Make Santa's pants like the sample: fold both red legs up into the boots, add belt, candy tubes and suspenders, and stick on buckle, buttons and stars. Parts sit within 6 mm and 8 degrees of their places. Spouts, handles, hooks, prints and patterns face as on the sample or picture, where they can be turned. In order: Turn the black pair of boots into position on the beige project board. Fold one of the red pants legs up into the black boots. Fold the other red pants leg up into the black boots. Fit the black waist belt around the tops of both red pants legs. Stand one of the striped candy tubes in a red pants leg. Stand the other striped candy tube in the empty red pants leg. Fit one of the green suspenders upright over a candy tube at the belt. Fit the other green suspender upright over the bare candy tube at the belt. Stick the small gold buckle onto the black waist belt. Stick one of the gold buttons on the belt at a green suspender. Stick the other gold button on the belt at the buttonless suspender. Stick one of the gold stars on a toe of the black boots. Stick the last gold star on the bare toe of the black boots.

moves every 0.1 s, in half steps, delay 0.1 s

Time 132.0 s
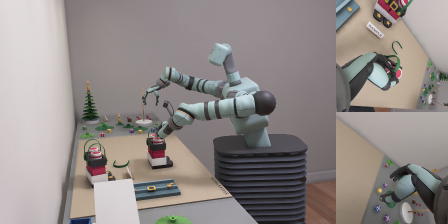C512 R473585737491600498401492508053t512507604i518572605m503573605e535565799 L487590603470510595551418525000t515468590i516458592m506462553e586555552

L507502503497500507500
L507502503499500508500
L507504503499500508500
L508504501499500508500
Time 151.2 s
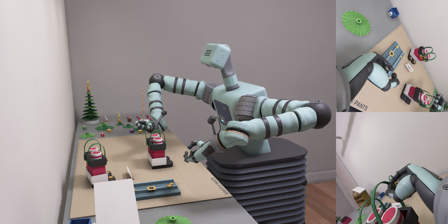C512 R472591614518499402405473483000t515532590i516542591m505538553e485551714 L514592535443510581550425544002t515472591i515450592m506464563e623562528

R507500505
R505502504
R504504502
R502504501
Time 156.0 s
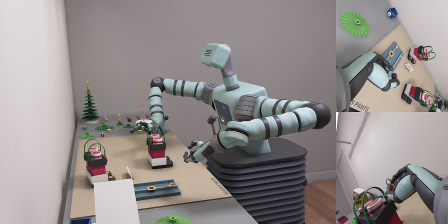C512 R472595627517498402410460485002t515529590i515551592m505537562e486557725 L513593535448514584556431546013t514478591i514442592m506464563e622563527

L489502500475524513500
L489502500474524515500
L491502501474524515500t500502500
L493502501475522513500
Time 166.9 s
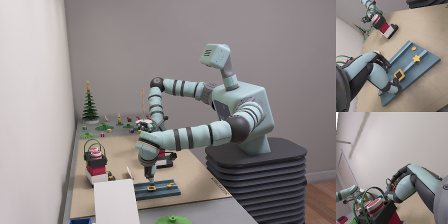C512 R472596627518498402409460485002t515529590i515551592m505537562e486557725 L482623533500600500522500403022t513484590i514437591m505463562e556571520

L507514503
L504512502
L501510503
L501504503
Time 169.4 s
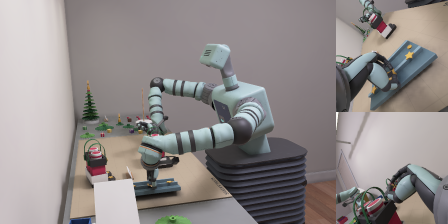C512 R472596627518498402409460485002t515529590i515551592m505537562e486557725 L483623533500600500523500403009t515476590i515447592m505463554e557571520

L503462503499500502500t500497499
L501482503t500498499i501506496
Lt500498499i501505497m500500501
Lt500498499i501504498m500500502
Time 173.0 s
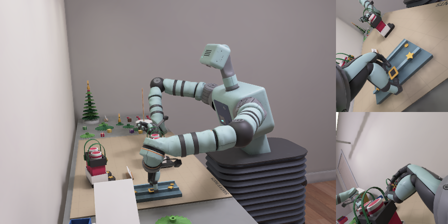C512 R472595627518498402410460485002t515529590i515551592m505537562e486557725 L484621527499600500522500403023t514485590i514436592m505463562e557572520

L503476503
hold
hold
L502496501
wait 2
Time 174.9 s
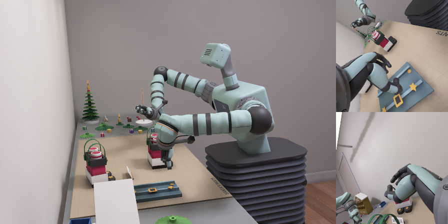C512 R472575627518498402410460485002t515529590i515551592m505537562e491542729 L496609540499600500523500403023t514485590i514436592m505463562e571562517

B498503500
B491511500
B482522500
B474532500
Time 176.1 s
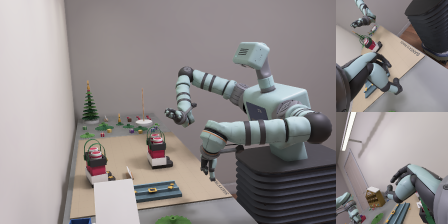C512 R508575597518499402410460484002t515529590i515551592m505537562e527543700 L532609510499600501523501403023t514485590i514436592m505463562e607562488

L495496507
hold
hold
hold
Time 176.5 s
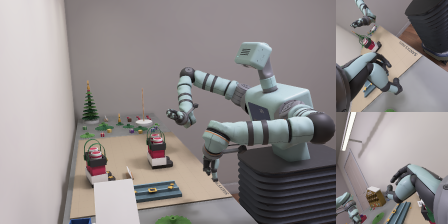C512 R507576598518498402409461484002t515529590i515551592m505537562e527543700 L531609511500600500523500403023t514485590i514436592m505463562e607562488

hold
hold
hold
hold
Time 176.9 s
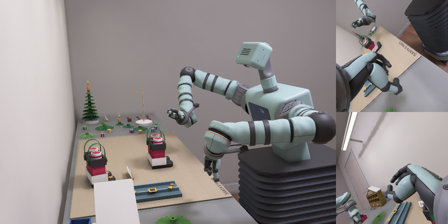C512 R508575597518498402410460484002t515529590i515551592m505537562e527543700 L532609510499600501523501403023t514485590i514436592m505463562e607562487

hold
Ri500501501
Rt500493507i499510505m499501506
Rt500473513i497531507m498514524
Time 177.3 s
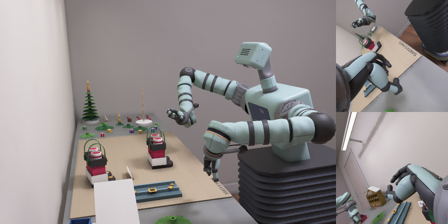C512 R508575597518498402410460484005t514527592i515553593m505537563e527543700 L532609510499600501523501403023t514485590i514436592m505463562e607562487

Rt499455508i499544503m497546534
Rt498450495i502542496m498565524
Rt497464488i502532490m499562505
Rt498481488i504518492m501537493
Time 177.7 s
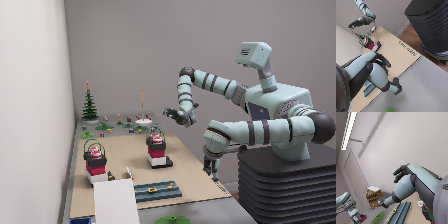C512 R508575597518498402410460484080t513476597i515601594m502595597e527543700 L532609510499600501523501403023t514485590i514436592m505463562e607562487

Rt500493493
Rt501497496
hold
R506498496502496501500
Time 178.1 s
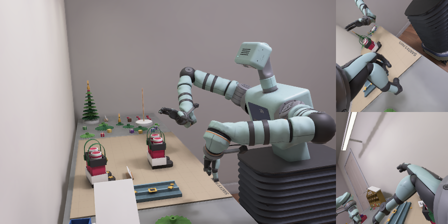C512 R508575597518498402410460484080t513469589i517610590m503610591e527543700 L532609510499600501523501403023t514485590i514436592m505463562e607562487

R516500483505490504500e493506491
R528502466509484508500e492514488
R539504454517476512500e490516487
R548506444522470516500e488518482
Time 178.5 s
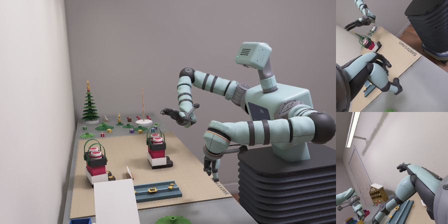C512 R512577592527505404413458474080t513469589i517610590m503610591e525544698 L532609510499600501523501403023t514485590i514436592m505463562e607562487

R554510440524468519500e485526478
R552514440530466522500e484530476
R546516444535468526500e485532474
R539516449536474528500e485538474
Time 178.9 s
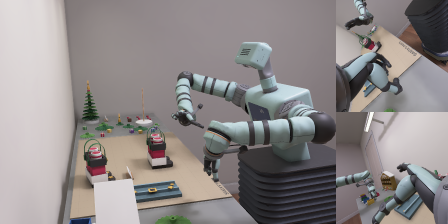C512 R523581579547529417430455445080t513469589i517610590m503610591e522550693 L532609510499600501523501403023t514485590i514436592m505463562e607562487

R525514456537480531500e486538472
R506512466537488531500e486544472
R487506475535496530500e488546477
R471502486533504529500e491544476
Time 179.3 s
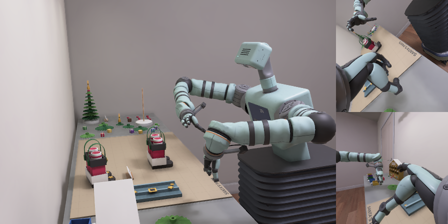C512 R525585569545564437449460424080t513469589i517610590m503610591e519558687 L532609510499600501523501403023t514485590i514436592m505463562e607562487

R460498496532510527500e493544482
R449494506529514523500e495540482
R446492514524516519500e496536483
R449492517522518516500e497532486
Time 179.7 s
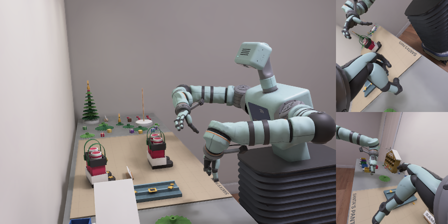C512 R514585570527582450448469420080t513469589i517610590m503610591e518566684 L532609510499600501523501403023t514485590i514436592m505463562e607562487

R455494520517518512500e498526488
R464494517512514507500e499520491
R477494514508508506500e499514493
R492496509506504502500e500508496
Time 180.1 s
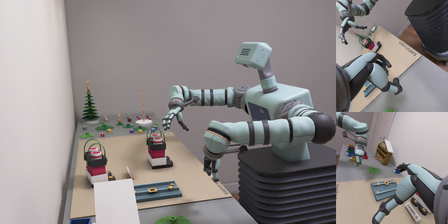C512 R506585573518588456442473423080t513469589i517610590m503610591e518570682 L532609510499600501523501403023t514485590i514436592m505463562e607562487

R500498504502502501500
hold
hold
hold
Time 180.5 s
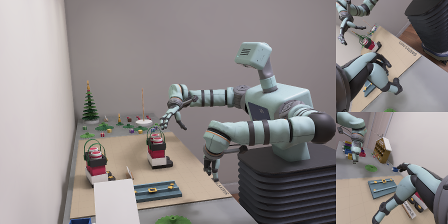C512 R505585574517589457441474423080t513469589i517610590m503610591e518571682 L532609510499600501523501403023t514485590i514436592m505463562e607562487

R501532492513496506500t500505505i500493505m500495505 L483500508500484500500
R500566480523494512500t500510509i500487509m500489509 L466504514500468500500
R500578476527492514500t500511509i500487509m500489509 L461508516500462500500
R501578477529492514500t500509506i500488508m500488508 L461506516500462500500
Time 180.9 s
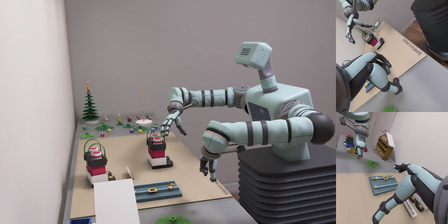C512 R505595571513594468445480419080t513475595i517602596m503604597e518572675 L527611512500600501538501407023t514485590i514436592m505463562e606563488

R503576477529494514500t500505503i500489507m500488507 L461504516499462502500
R501576477529494514500t500503502i500496503m500495503 L460504518499462502500
R501578477529492514500t500504503i500495503m500495503 L462506518500462500500
R502574479525492513500t500506503m500497501 L461506516500464500500
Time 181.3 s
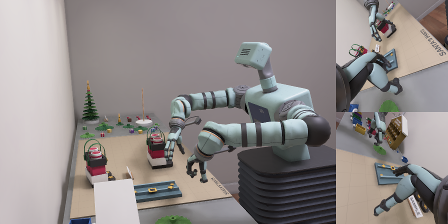C512 R504615565504600493452496412080t513483600i517591603m503593604e519575663 L517613515500600500565500424023t514485590i514436592m505463562e602565488

R503544488516496509500i500496501m500498500 L461506516499464502500
Rt500511502i500491502m500494501 L461506516499462502500
Rt500503501i500501500m500499501 L462504516499462502500
Rm500500501 L462506518499462502500
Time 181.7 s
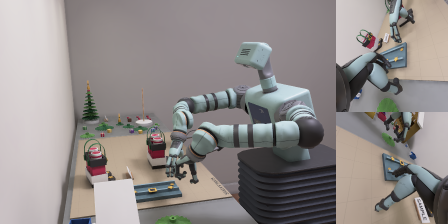C512 R504621564500600500454500411080t513492603i517585605m504588605e520576659 L508615518500600500584500445023t514485590i514436592m505463562e598566489

L461506516499462502500
L461506516500462500500
Rt500499500 L461506516500462500500
L461506516499462502500e455502518
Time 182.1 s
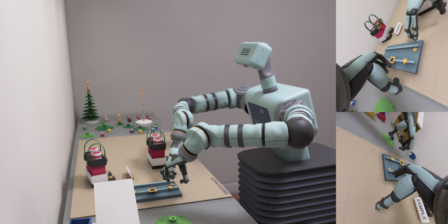C512 R504621564500600500454500411080t513490603i517589604m503589605e520576659 L500617521500600500595500468023t514485590i514436592m505463562e591567492

L461506516499464502500
L461504516498464499500
L461504516498462499500
L461506516499462502500
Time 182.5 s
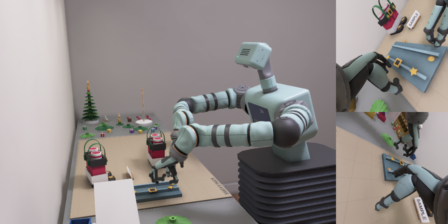C512 R504621564500600500454500411080t513489603i517589604m504589605e520576659 L491619524500600500600500495023t514485590i514436592m505463562e581567496

L461506516499462502500
L465506515500464500500
L480502511500478500500
L493496506499492502500
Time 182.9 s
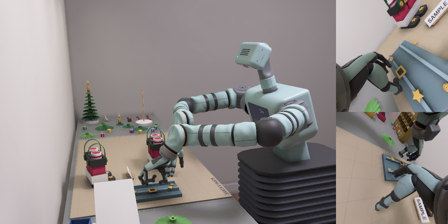C512 R504621564500600500454500411080t513489603i517589604m503589605e520576659 L482621527500600500598499522023t514485590i514436592m505463562e573568502

R502496501
L504496502
hold
hold
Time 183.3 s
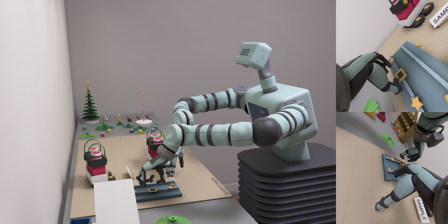C512 R504621564500600500454500411080t513489603i517589604m503589605e520576659 L482621527500600500597500523023t514485590i514436592m505463562e573568502

hold
R504508502 L502502505
R504520502 L504508506
R504522502 L503512508
R504518502 L501512507
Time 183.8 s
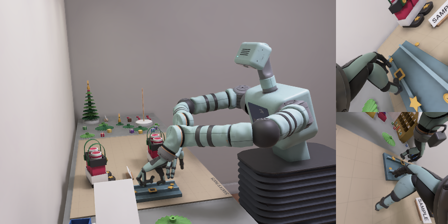C512 R505625563500600500454500411080t513489603i517589604m503589605e520579658 L482623528500600500597500523023t514485590i514436592m505463562e573570502

R502512501 L501510507
R501508503 L502508505
R503510503m500501500 L503510503
R501508503 L501510503
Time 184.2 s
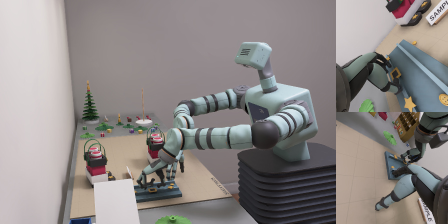C512 R505626563499600499454499411080t513489603i517589604m503590605e521580659 L482626528500600500597500523023t514485590i514436592m505463562e572571502

hold
L500500500
Lt499501500i499501500
Lt499497500i500505499m500500498
Rm501500501 Lt500493499i501509498m500500497
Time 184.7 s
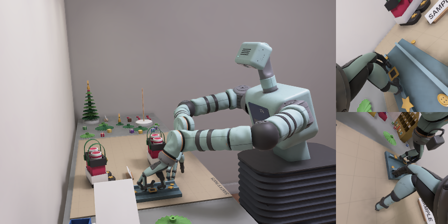C512 R505627563499600498454498411080t513489603i517589604m503590605e521580659 L482627528500600500597500523020t513484590i514439591m505463562e572572503

Lt501491498
Lt501500500i500500501m500500502
Lt501501501
Rm500501502 Li500502500m500500501
Lt500495499i501507498m500500497
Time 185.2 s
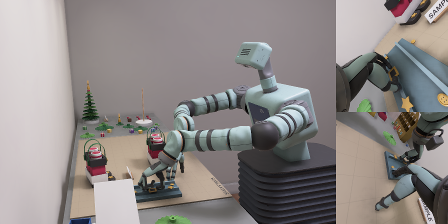C512 R505626563499600498454498411080t513489603i517589604m504589605e520580659 L482627528500600500597500523015t514481590i514442591m505463562e572572502

Lt501492498i502510497m500500497
Lt500492498m500500497
Lt501491497i502510496m500500497
Rm500501500 Li501510496
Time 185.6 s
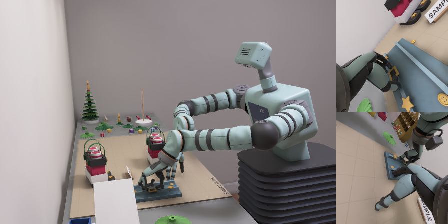C512 R505626563498600498454498411080t513489603i517589604m503589606e520580659 L482627528500600500597500523013t515479591i515443591m505463558e572571503

Lm500500497
hold
hold
Rm500501500 L500498500m500500498
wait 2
Lm500499498
Rm501501501
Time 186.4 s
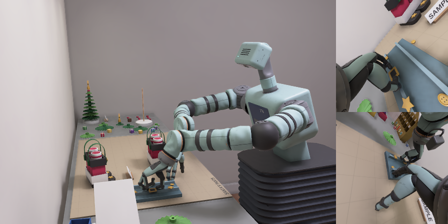C512 R505626563499600498454498411080t513489603i517589604m504590605e520580659 L482627528500600500597500523014t514479591i514443591m505462552e572571503

hold
L502496501
L502494501
Rm500502501 L500492500
L500490500
L502488501
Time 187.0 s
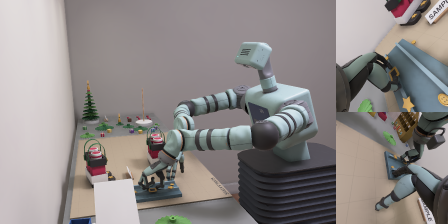C512 R505626563499600498454498411080t513489603i517589604m504590606e520580659 L482625528499600500597501523013t514479591i515445591m505462552e572571502

L502490501t501490496i502510496
L499494502501500498500t500494499i500505500
Rm500502500 Lt500496500i500503501
Lt499505503i498493504m500501510
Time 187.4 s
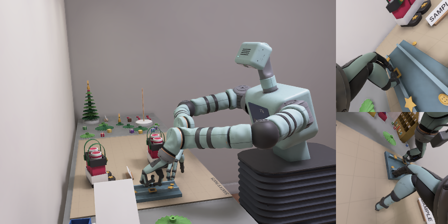C512 R505626563499600498454498411080t513489603i517589604m504590606e520580659 L482624528500600500597500523000t515469588i516455589m505462553e572570503

Lt500506503m500501507
hold
Lt500502501m500500502
R502498501500500500500 Li500499500m500500502
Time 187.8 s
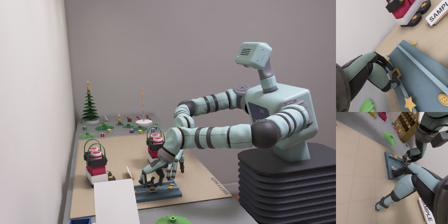C512 R505626563499600498454498411080t513489603i517589604m503590605e520580659 L482624528500600500597500523006t515474590i515447591m505464560e572570503

hold
Rm500501500 Lm500500502
R501498503
Rm500500499
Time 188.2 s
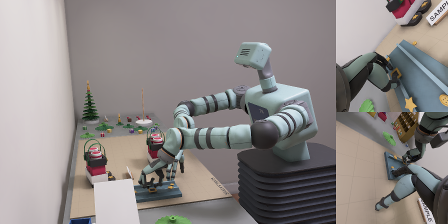C512 R504626563498600498454497411080t513489603i517589604m504591606e520580659 L482624528500600500597500523007t515474591i515447591m505464562e572570502

L511488505500506500500t499506500i499494500
L527472509500518500500t499511501i499490500
Rm500499500 L540466513500528500500
L548472514500536500500t499506500
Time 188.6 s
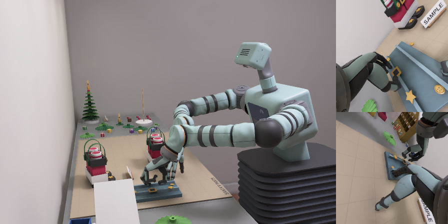C512 R504626563499600498454498411080t513489603i517589604m504590605e520580659 L487620529500600500599500511019t514483591i514439592m505464562e577568499

L550482515500538500500
L546486513500538500500
L541488511501540498500
L536490511501540498500
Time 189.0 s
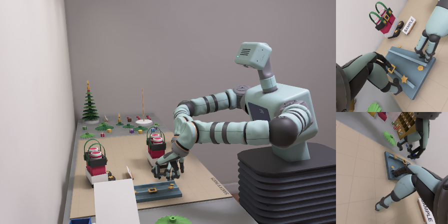C512 R504626563499600498454498411080t513489603i517589604m504590605e520580659 L497617532500600500598500479022t513485591i514437592m505464562e585566494

L530494511501538498500
Rm499499501 L523496508500538500500
L515496504502538501500
L509498504501538498500
